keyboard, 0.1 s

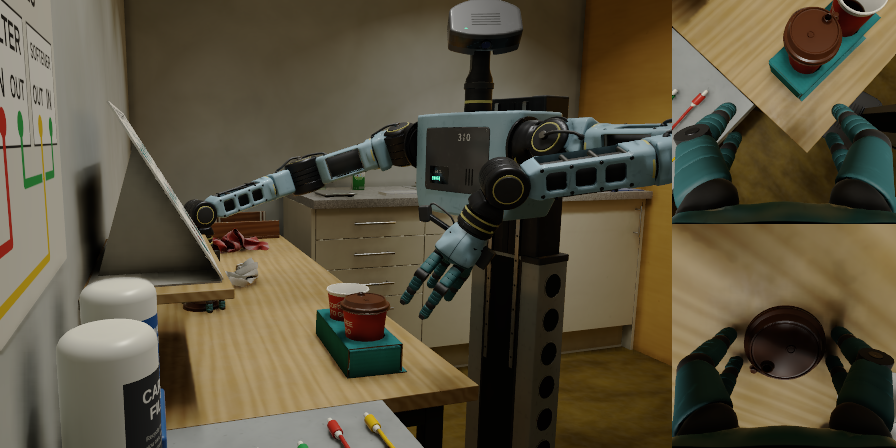R -331 402 1373, 0 100 0, -74 0 67, 98, tips 19 -57 131, 19 57 131, -19 57 131, -19 -57 131. L 156 253 909, -44 86 25, 50 0 87, 99, tips 18 58 131, 19 -58 131, -19 -58 131, -19 58 131. Base. Camera 415, 0 15 99, 100 -1 0

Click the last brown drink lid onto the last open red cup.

R> x15 thumb 0 12 0 index 0 -12 0 middle 0 -11 0 ring 0 12 0
